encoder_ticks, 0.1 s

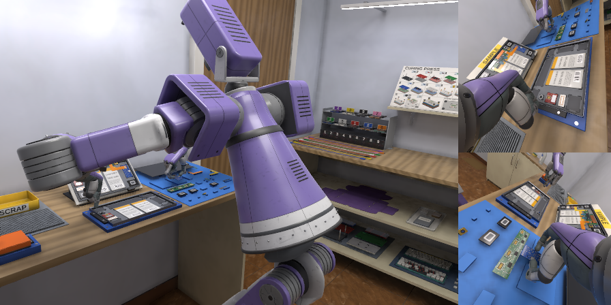R joints 100 44 -88 84 108 -58 -60, 519 -134 836, 0 -6 -100, 1 100 -6, 13, tips 18 27 107, 17 65 109, 7 44 67, -10 41 60. L joints 57 79 -46 118 81 -45 -13, 431 267 860, -1 1 -100, -70 71 1, 0, tips 21 -44 80, 17 -51 126, 7 -43 74, -10 -40 66. Torso joints 414. Base. Camera -536 728 1316, 64 -72 -25, -74 -67 5
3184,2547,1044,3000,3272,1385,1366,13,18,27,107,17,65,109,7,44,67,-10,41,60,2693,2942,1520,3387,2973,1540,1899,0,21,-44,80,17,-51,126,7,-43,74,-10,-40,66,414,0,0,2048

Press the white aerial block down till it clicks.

3197,2511,1018,3090,3187,1420,1517,0,17,29,105,18,61,107,7,44,67,-10,41,60,2695,2940,1521,3383,2970,1537,1904,0,22,-44,80,17,-48,125,7,-43,74,-9,-41,66,414,0,0,2048
